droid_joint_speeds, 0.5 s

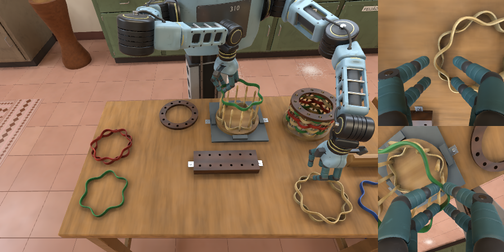R joints 108 20 -102 135 -82 74 65, 243 -20 169, 0 0 -100, -67 -74 0, 3, tips 18 -9 130, 19 10 130, -19 11 130, -19 -9 130. L joints 85 20 -106 47 -81 74 14, 614 200 63, 0 -1 -100, 98 -21 0, 33, tips 19 25 131, 19 -24 131, -19 -24 131, -19 24 131. Torso joints 726. Base. Camera 894 -263 742, -64 9 -76, 20 98 -5

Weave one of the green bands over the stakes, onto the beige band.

[-0.04, -0.02, -0.09, 0.03, -0.14, -0.06, 0.07, 1.00, 0.000, 0.000, 0.000, 0.000, 0.000, 0.000, 0.000, 0.000, 0.000, 0.000, 0.000, 0.000, 0.00, 0.00, 0.00, 0.00, 0.00, 0.00, 0.00, 0.70, 0.000, 0.000, 0.000, 0.000, 0.000, 0.000, 0.000, 0.000, 0.000, 0.000, 0.000, 0.000, 0.000, 0.000, 0.000, 0.000]
